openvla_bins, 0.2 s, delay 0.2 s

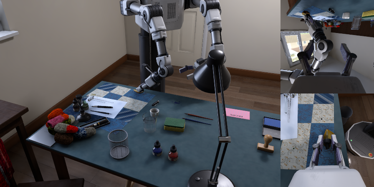R 0 -33 1457, -64 42 64, 46 -46 76, 24. L 249 -109 1356, -91 39 -12, 31 46 -83, 80. Camera 734, -4 -87 -50

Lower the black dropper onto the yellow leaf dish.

128 128 127 128 128 128 94 128 128 128 128 128 128 213
